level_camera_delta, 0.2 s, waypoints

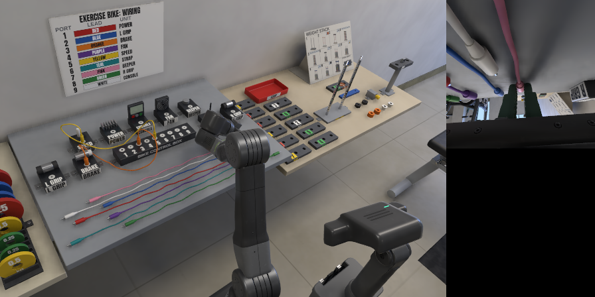R 195 957 1123, 61 64 46, -59 0 80, 10. Base. Camera 974, 8 68 73, 99 -12 0

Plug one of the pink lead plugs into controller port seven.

R497488500500500500490 B500500500
